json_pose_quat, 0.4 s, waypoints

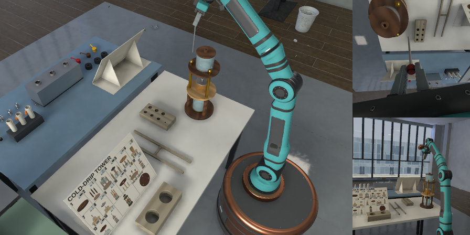R 641 4 653, 29 9 -95, -28 96 1, 16. Base. Camera 39 1045 1340, 37 -55 -75, -82 -58 2
{"arm": {"position": [0.641, 0.004, 0.653], "rotation": [0.150, -0.138, 0.979, 0.025], "gripper": 0.016}, "base": [0.000, 0.000, 0.000]}

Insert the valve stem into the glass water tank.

{"arm": {"position": [0.612, -0.078, 0.659], "rotation": [0.148, -0.138, 0.979, 0.020], "gripper": 0.007}}
